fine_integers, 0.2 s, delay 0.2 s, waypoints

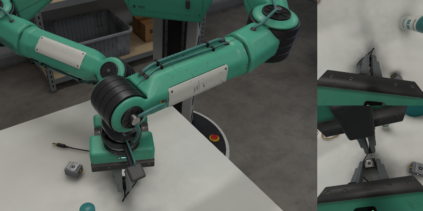R 708 41 19, 71 29 -64, 37 -93 -1, 32. L 751 53 31, -4 -2 -100, 36 -93 1, 6. Camera 1177 214 583, -77 -17 -62, -22 97 1
70790,4081,1948,-26590,-5028,-12417,3161,75098,5259,3073,30706,5739,-636,565

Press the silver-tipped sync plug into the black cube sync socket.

70806,4047,1742,-26620,-5170,-12371,2152,74831,5698,2249,30710,5729,-651,42
